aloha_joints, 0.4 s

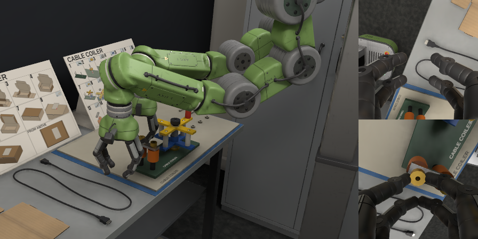R joints -46 30 18 49 139 120 -11, 457 196 125, 0 0 -100, -96 -27 0, 15, tips 18 -16 146, 18 15 147, -18 6 142, -18 -6 142. L joints 40 -19 67 62 125 142 -83, 382 453 177, 1 -1 -100, 98 22 0, 32, tips 19 24 147, 18 -23 146, -18 -24 147, -18 24 146. Torso joints 840. Base. Camera -95 1259 737, 34 -85 -41, -91 -40 7
[0.706, -0.336, 1.171, 1.085, 2.185, 2.475, -1.445, 0.25, 0.019, 0.024, 0.147, 0.018, -0.023, 0.146, -0.018, -0.024, 0.147, -0.018, 0.024, 0.146, -0.807, 0.530, 0.314, 0.853, 2.428, 2.093, -0.184, 0.12, 0.018, -0.016, 0.146, 0.018, 0.015, 0.147, -0.018, 0.006, 0.142, -0.018, -0.006, 0.142, 0.840, 0.000, 0.000, 0.000]

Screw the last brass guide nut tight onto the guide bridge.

[0.706, -0.337, 1.172, 1.085, 2.184, 2.475, -1.445, 0.25, 0.019, 0.024, 0.147, 0.018, -0.024, 0.146, -0.018, -0.025, 0.146, -0.018, 0.024, 0.147, -0.804, 0.537, 0.305, 0.860, 2.423, 2.101, -0.070, 0.00, 0.018, -0.003, 0.141, 0.018, -0.002, 0.140, -0.018, 0.000, 0.139, -0.018, 0.000, 0.139, 0.840, 0.000, 0.000, 0.000]
